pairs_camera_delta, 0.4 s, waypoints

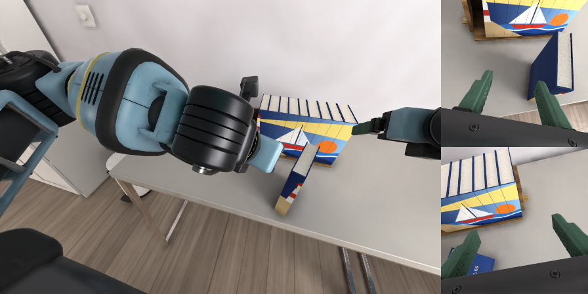R 351 -27 348, 24 0 97, 95 19 -24, 98. L 83 9 358, 43 12 89, 80 40 -45, 57. Base. Head 17 42. Camera 464, 0 -74 -67

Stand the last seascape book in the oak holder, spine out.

R: position x=+67 y=+27 z=-49 rotation rx=+0.1 ry=-0.1 rz=+0.1 grip=+12 | L: position x=+81 y=+20 z=-18 rotation rx=+0.0 ry=-0.2 rz=-0.3 | base forward=+0 left=+0 turn_left=+0.0 | head pan=+0.2 tilt=-0.5
